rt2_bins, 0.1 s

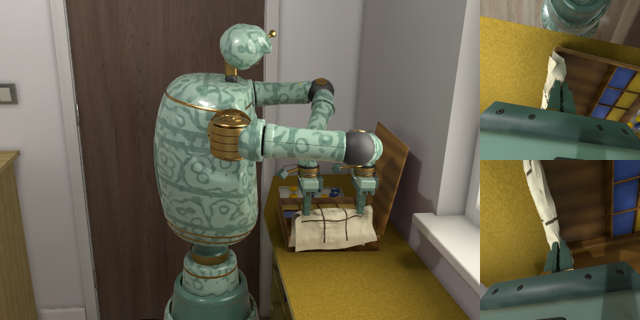R 478 -15 135, -2 1 -100, 1 100 1, 3. L 308 -19 134, 0 -1 -100, 0 100 -1, 2. Base. Camera 55 -1457 808, 3 94 -33, 100 -3 0

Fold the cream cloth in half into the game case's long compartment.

0 128 140 119 128 128 128 249 128 140 118 128 128 128 252 128 128 128
